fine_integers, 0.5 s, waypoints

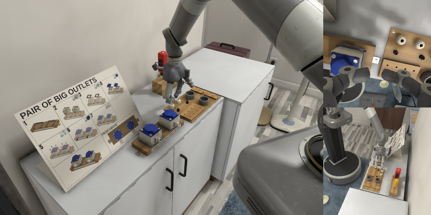R 692 57 114, -1 -1 -100, 65 -76 0, 19, tips 0 -24 158, 30 125 157, 0 18 160, -30 125 157. Base. Camera -88 411 674, 76 -29 -58, -36 -93 -1
69205,5733,11374,29403,10802,-233,1894,0,-2432,15798,3034,12504,15659,0,1791,16020,-3034,12469,15687,0,0,0

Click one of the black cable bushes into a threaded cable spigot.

73248,1416,6405,25754,17959,-28,976,0,-2073,15697,3034,12394,15769,0,1521,15907,-3034,12369,15687,8,0,4
